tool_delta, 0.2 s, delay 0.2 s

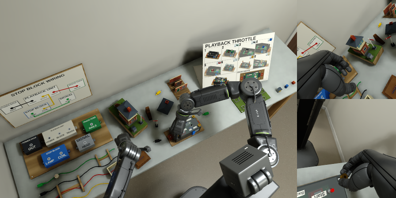R 178 1314 526, 0 100 0, -36 0 -93, 8, tips 12 28 105, 19 48 105, 5 51 105, -9 36 47, -18 35 42. L -76 1174 418, 0 100 1, 35 1 -94, 24, tips 13 -21 104, 20 -57 105, 5 -58 105, -8 -34 55, -18 -33 50. Base. Camera 2256, 2 87 49, 100 -2 0

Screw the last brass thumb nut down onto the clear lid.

R500500492500500500492t502512496i500495498m500494497r500500500l501499501 L500500500500500500501t500500500m500500500r500500499l500500500
